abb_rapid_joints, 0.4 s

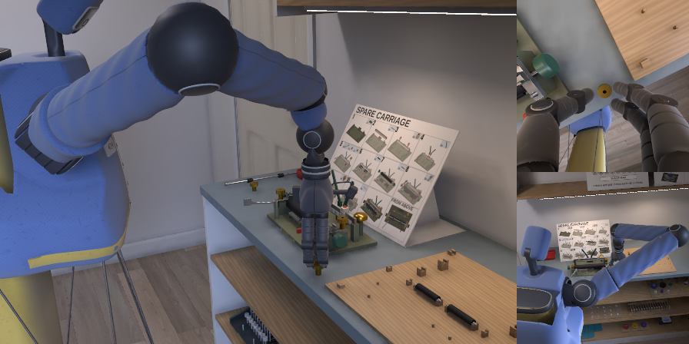R joints 130 55 -132 127 -71 12 -95, 599 -354 50, 0 0 -100, -33 -94 -1, 27, tips 0 -26 176, 15 24 178, -15 24 178. Torso joints 587. Base. Camera 323 -1454 597, 13 94 -30, 99 -15 -5
MoveAbsJ [130.1,55.4,-131.8,127.1,-71.1,12.4,-95.0], vmax, fine, tool0;
g_MoveTo 27.3;
Set_thumb [0.0,-25.6,176.5];
Set_index [15.2,24.2,178.0];
Set_middle [-15.2,24.1,178.2];
Set_torso [587.3];
Set_base [0.0,0.0,0.0];

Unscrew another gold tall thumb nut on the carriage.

MoveAbsJ [130.5,55.8,-127.9,126.8,-74.6,14.8,-49.6], vmax, fine, tool0;
g_MoveTo 27.4;
Set_thumb [0.0,-25.1,176.4];
Set_index [15.2,23.9,178.0];
Set_middle [-15.2,23.5,178.1];
Set_torso [588.2];
